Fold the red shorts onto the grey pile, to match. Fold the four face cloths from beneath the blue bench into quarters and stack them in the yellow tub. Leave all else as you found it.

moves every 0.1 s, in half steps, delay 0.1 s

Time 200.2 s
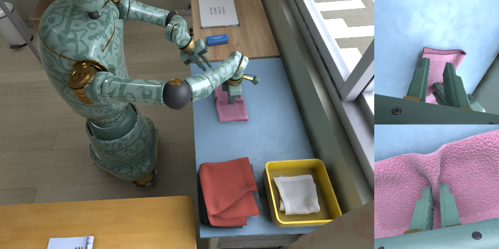C557 R538720428500600500506500400010e487649379 L515703462557582494582443508020e475689529

R500480500
R500474500500500500496
R500458500
R498444502e494460501
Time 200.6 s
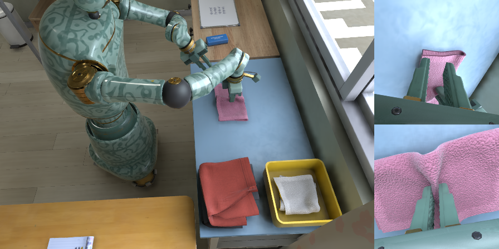C557 R538716428500600500506500400009e487647379 L515703462557582494582443508020e475689529

R498436502e494458503
R498434502
R498434500
R500434498
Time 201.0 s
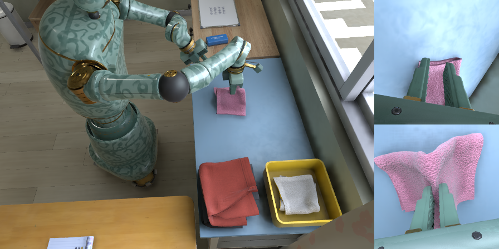C557 R538703428500600500506500400008e486640379 L515703462557582494582443508020e475689529

R498436500
R498440500
R498462500
R500486500
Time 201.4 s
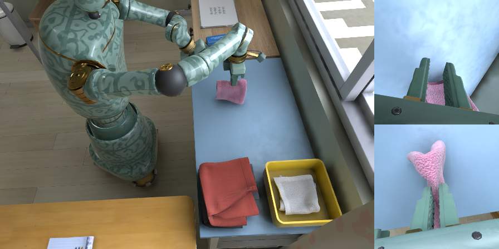C557 R538691428500600500506500400008e484633379 L515703462557582494582443508020e475689529

R500498500
hold
hold
hold
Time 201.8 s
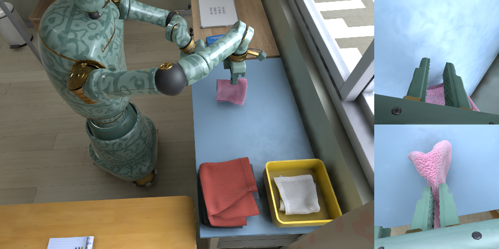C557 R538690428500600500506500400008e484633380 L515703462557582494582443508020e475689529

hold
hold
hold
hold
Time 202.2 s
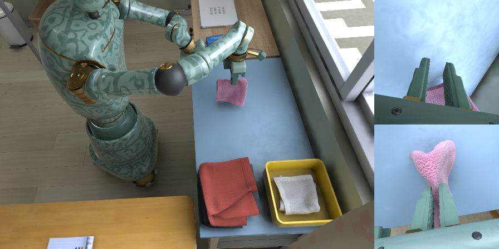C557 R538690428500600500506500400008e484633380 L515703462557582494582443508020e475689529

hold
hold
hold
hold
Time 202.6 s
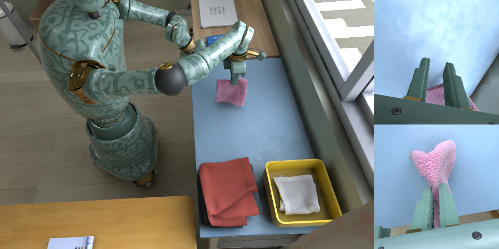C557 R538690428500600500506500400008e484633380 L515703462557582494582443508020e475689529

hold
hold
hold
hold
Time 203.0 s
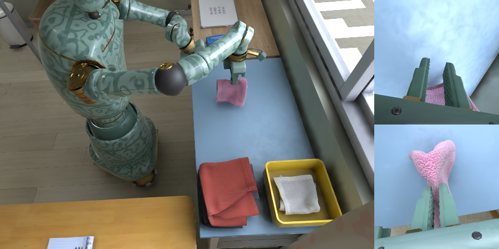C557 R538690428500600500506500400008e484633380 L515703462557582494582443508020e475689529

hold
hold
hold
hold
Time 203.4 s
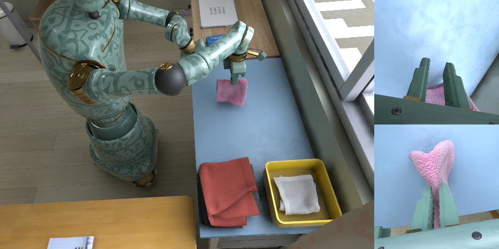C557 R538690428500600500506500400008e484633380 L515703462557582494582443508020e475689529

hold
hold
hold
hold
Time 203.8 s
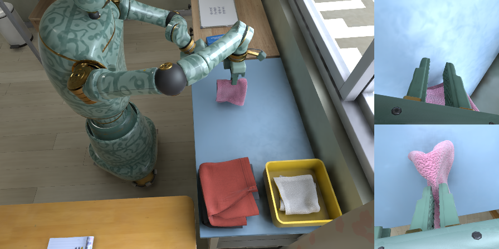C557 R538690428500600500506500400008e484633380 L515703462557582494582443508020e475689529

hold
hold
R496492497500516500500
R491486493500532498500
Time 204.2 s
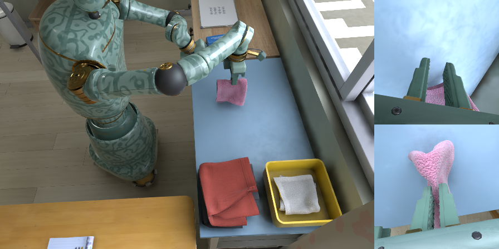C557 R538690428500600500505500400008e484633380 L515703462557582494582443508020e475689529

R491482491500540498500e489472493
R491482491500540500500
R491482491500540500500
R491484491500540500500
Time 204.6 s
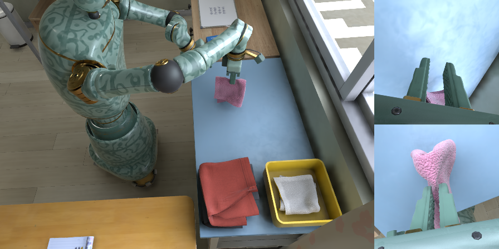C557 R536687426500600500478500403008e482628378 L515703462557582494582443508020e475689529

R491484491500540500500
R491482491500540500500
R489482491500540500500
R491484491500540500500e493492489
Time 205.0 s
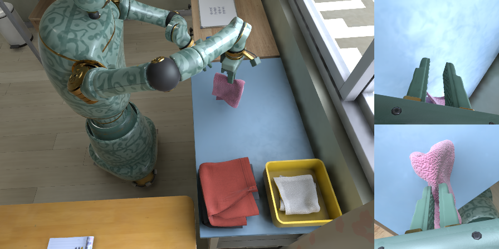C557 R535684424500600500451500413008e481625377 L515703462557582494582443508020e475689529

R491484491500540500500
R491484491500540500500
R489482491500540500500e493492489
R489482491500538500500e495494491
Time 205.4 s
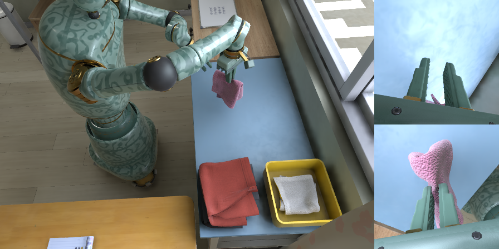C557 R533681422500600500428500431008e479622375 L515703462557582494582443508020e475689529

R491484491500538500500
R491484491500540500500e491488493
R491482491500540500497e495496491
R491482491500540500497
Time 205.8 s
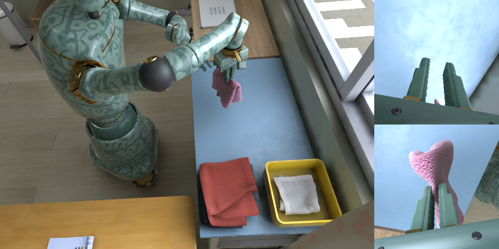C557 R531677420500600500412500453008e477620373 L515703462557582494582443508020e475689529

R491484491500540500500
R491484491500540500497
R491484491500540500500e493494491
R491484491500538500500e493496489
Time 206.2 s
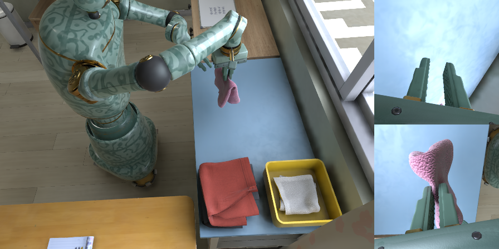C557 R530674418500600500402500480008e475618371 L515703462557582494582443508020e475689529

R493490495500524500500
hold
R498498500498500500497
hold
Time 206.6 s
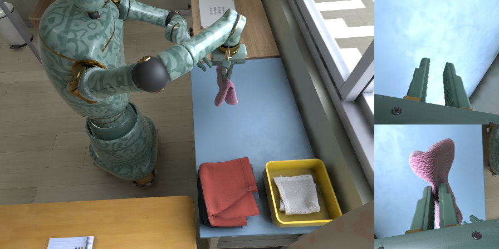C557 R529673418500600500400500494008e474617370 L515703462557582494582443508020e475689529

R500498500500500500500
hold
hold
R498500500
